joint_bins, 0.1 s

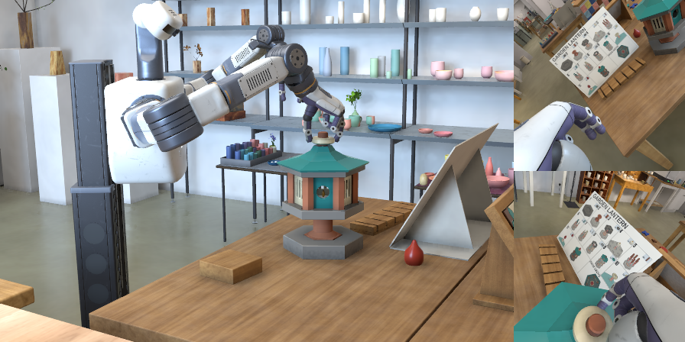R joints 112 73 -88 113 -84 71 -139, 502 -268 279, -6 26 -96, 99 15 -3, 34, tips 15 13 124, 15 78 125, 6 45 62, -10 43 56, -22 42 51. L joints 95 76 -59 112 108 -85 -2, 447 310 313, 0 0 -100, -73 68 0, 58, tips 16 -10 124, 24 -83 126, 6 -83 125, -10 -41 66, -21 -39 60. Torso joints 611. Base. Camera 371 -1917 547, -2 98 -21, 100 1 -2

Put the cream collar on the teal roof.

127 128 128 129 127 127 128 49 128 128 128 128 128 128 128 128 128 128 128 128 128 128 128 128 128 128 128 128 128 128 153 128 128 128 128 128 128 128 128 128 128 128 128 128 128 128 128 128 128 128
